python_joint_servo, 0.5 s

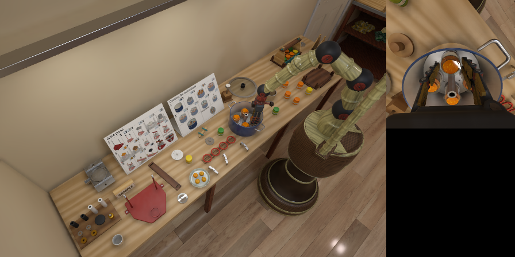R joints -25 9 42 102 1 27 -16, 456 197 80, 0 1 -100, -65 76 0, 62. Torso joints 246. Base. Camera 13 1244 1435, 41 -40 -82, -70 -72 0
arm.servo_j([-0.429, 0.162, 0.728, 1.772, 0.011, 0.471, -0.282])
arm.gripper.move(0.062)
torso.move(0.246)
base.move(0.000, 0.000, 0.000)

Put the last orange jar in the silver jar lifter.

arm.servo_j([-0.428, 0.160, 0.728, 1.775, 0.011, 0.471, -0.284])
arm.gripper.move(0.075)
